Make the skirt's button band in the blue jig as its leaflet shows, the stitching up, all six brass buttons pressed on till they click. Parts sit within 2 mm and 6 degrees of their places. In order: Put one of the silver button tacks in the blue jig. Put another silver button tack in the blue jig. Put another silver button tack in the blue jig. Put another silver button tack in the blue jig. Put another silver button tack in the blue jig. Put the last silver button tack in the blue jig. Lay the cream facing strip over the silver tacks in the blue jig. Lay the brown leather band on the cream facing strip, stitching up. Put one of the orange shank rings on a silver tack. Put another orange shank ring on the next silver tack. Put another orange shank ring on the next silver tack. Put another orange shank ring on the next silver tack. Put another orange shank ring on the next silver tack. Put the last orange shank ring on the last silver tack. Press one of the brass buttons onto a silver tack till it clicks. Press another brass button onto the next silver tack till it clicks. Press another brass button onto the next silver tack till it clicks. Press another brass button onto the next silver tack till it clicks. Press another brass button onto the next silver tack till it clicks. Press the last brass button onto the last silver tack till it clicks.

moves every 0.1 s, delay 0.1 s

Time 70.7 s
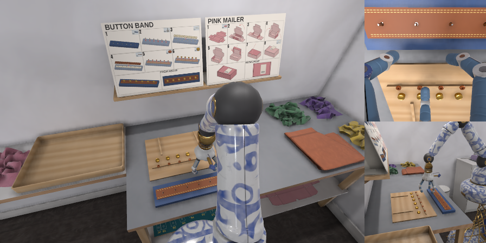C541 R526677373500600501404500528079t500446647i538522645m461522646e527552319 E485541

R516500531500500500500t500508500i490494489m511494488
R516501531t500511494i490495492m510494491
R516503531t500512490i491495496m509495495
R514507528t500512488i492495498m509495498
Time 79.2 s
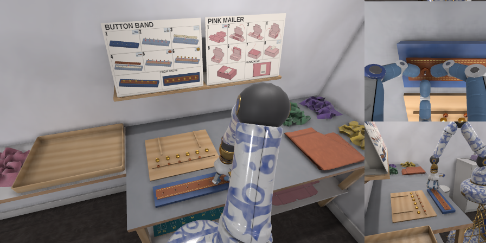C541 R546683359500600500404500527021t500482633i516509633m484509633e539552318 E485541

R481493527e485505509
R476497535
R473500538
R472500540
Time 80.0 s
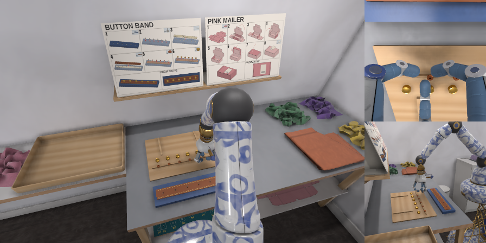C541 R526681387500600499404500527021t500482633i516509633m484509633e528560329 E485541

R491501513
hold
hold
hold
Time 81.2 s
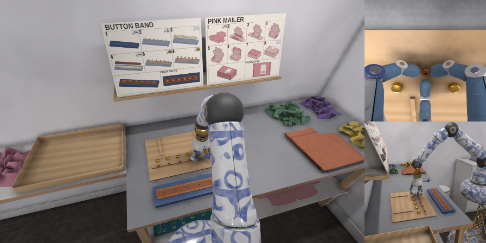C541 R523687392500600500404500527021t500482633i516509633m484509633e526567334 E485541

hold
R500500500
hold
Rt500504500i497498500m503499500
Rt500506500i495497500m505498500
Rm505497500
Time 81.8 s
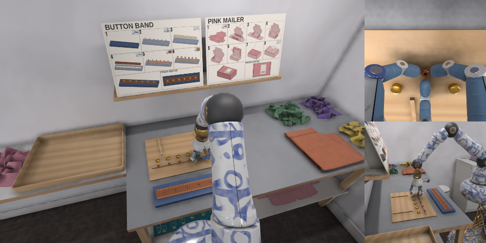C541 R523688392500600500404500527018t500483633i515508633m485508633e526567335 E485541

Rt500505500i495497500m505497500
Rt500505500i495497500m505497500
Rt500505500i495497500m505497500
Rt500501499i497499498m502499498
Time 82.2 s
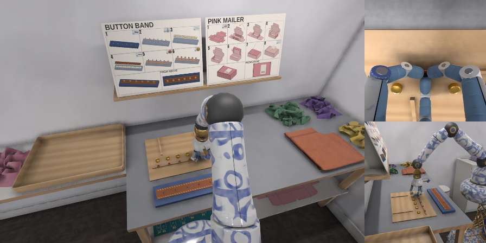C541 R523687392500600500404500527008t500489634i510506634m490506634e526567335 E485541

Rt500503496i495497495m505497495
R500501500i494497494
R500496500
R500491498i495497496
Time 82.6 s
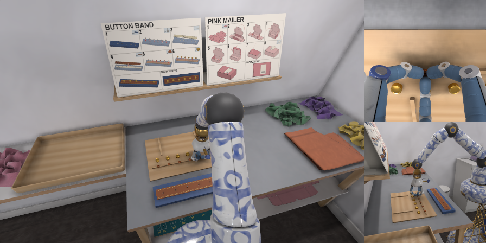C541 R523687392500600500404500527008t500488633i510506633m490506633e526567334 E485541

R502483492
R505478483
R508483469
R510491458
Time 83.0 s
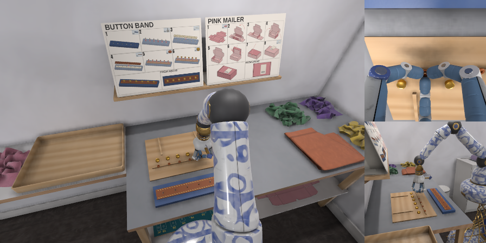C541 R525680387500600500404500527008t500488633i510506633m490506633e526562330 E485541

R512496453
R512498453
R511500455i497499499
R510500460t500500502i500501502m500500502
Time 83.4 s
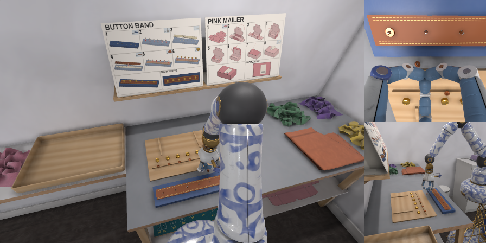C541 R530679368500600501404500527001t500491631i507504631m493504631e529552320 E485541

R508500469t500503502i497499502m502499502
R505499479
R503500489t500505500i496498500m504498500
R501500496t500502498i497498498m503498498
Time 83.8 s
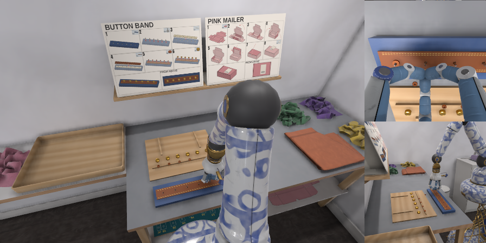C541 R533679356500600501404500527000t500492634i507504634m493504634e531547313 E485541

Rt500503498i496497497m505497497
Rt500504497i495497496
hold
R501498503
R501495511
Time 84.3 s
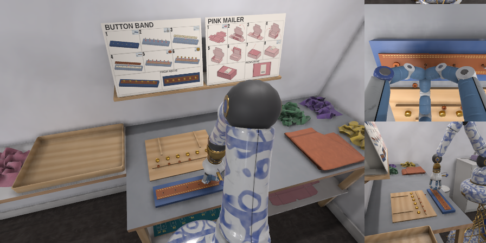C541 R533679355500600500404500527000t500492634i506504634m493504634e531547313 E485541

R503493522
R504496535
R505501540
R504506533
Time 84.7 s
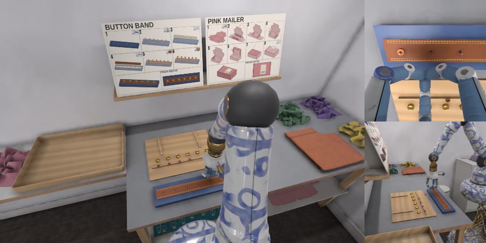C541 R534677364500600500404500527000t500492634i506504634m493504634e532549316 E485541

R503507520
R501504508
R500501502
hold
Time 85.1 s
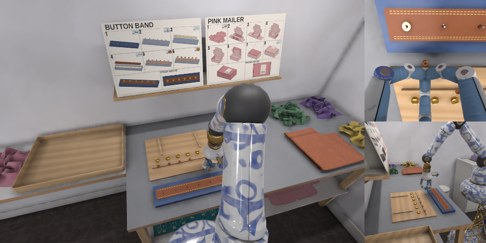C541 R535679374500600499404500527000t500492634i506504634m493504634e533554322 E485541

hold
Rt500502501i498499500m502499500
hold
Rt500502501m502499500
Rt500502501i498499500m502499500
Rt500502501i498499500m502499500
Rt500502501m502499500
Rt500502501i498498500m502499500
Rt500502501m502499500
Rt500502501i499498500
Rt500502501i499498500m501498500
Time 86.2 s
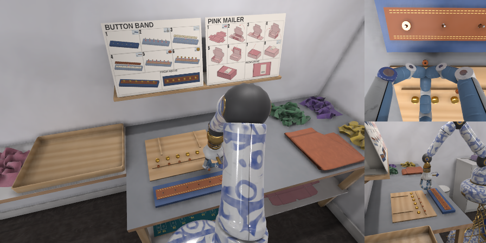C541 R535679374500600500404500527000t500493639i507505638m493505637e533554322 E485541

Rt500503500m501498500
Ri499498500
R500501500t500504499m501498500
R500507500i499498500
R500513500t500503499m501498500
R500516500t500502500i499498500m501498500
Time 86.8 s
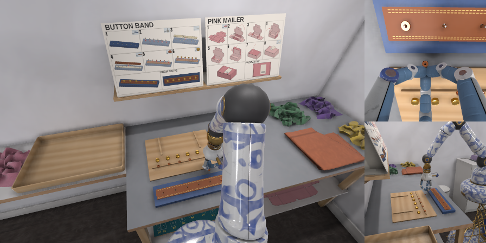C541 R535681374500600500404500527000t500495640i508505639m492505639e533555323 E485541

R500516500t500502501i499498500
R500512500m501498500
R500508500t500502501i499498500
Rt500501501i499498500m501498500
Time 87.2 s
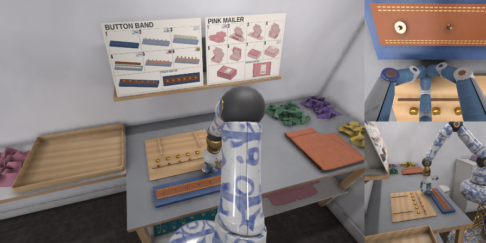C541 R535687374500600500404500527001t500495642i508506641m492506641e533558326 E485541

R501501500
R505501499t500501501i499498500m501498500
R510500500t500500501
R515500501t500500501m502499500
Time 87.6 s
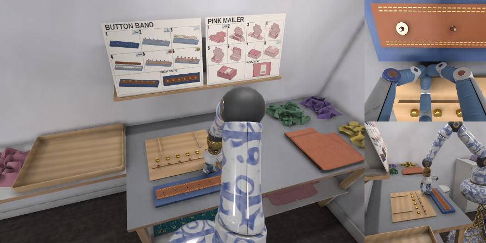C541 R536688374500600500404500527001t500494644i509506642m491505642e533559327 E485541

R519500503t500499501i498499500
R521500504t500499501m502499500
R521499505t500499501i498499500
R521499506t500499501
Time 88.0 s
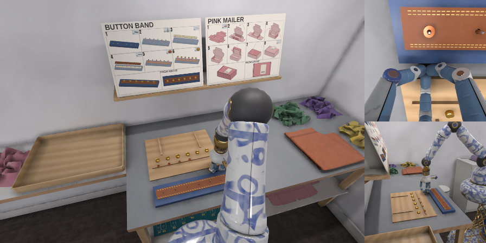C541 R543688375500600500404500527001t500493645i508505643m492505642e538560327 E485541

R521500506t500499501m501498500
R521501505i498499500
R521500505m502499500
R520499505i498499500m502499500
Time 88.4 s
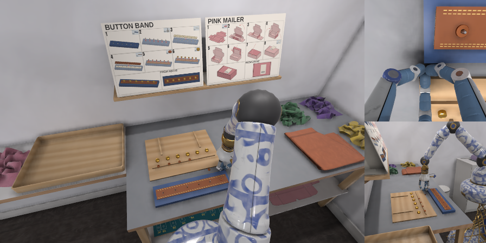C541 R553688378500600500404500527001t500492646i507505643m492504643e543561328 E485541

R520499505
R517500504i498499500m502499500
R513500504
R507500502m502499500
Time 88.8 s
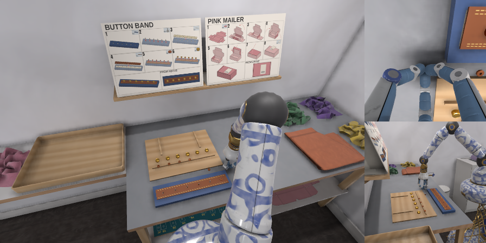C541 R561688379500600500404500527001t500491646i507504644m493504644e547563328 E485541

Ri498499500
R500496500m502499500
R499491500
R499484502t500501500i498499500
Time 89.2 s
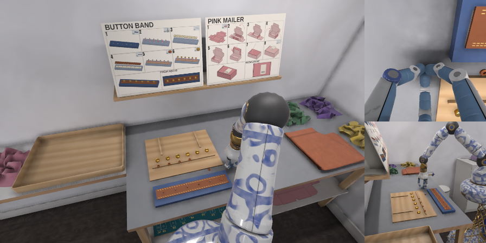C541 R562687380500600500404500527001t500491647i507504645m493504645e548563328 E485541

R499479503m502499500
R499485503
R500494501i499499500
Ri499500500m501500500
